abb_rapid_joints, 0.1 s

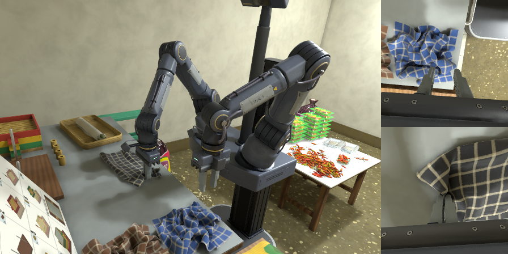R joints -26 51 -7 93 -20 46 36, 476 -37 794, 0 -1 -100, 1 -100 1, 2. L joints 14 18 15 105 -29 61 -74, 428 261 913, 0 0 -100, -100 0 0, 34. Torso joints 446. Base. Camera 904 759 1390, -57 -72 -39, -80 59 7
T_ROB_R: MoveAbsJ [-26.1,50.9,-6.7,93.1,-19.5,45.8,36.0], vmax, fine, tool0;
T_ROB_R: g_MoveTo 2.2;
T_ROB_L: MoveAbsJ [13.8,18.5,15.4,104.9,-28.8,60.7,-74.1], vmax, fine, tool0;
T_ROB_L: g_MoveTo 33.7;
Set_torso [446.0];
Set_base [0.0,0.0,0.0];

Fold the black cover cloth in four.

T_ROB_R: MoveAbsJ [-26.1,49.7,-6.6,93.3,-19.4,46.8,35.6], vmax, fine, tool0;
T_ROB_R: g_MoveTo 0.0;
Set_base [0.1,-0.1,0.0];
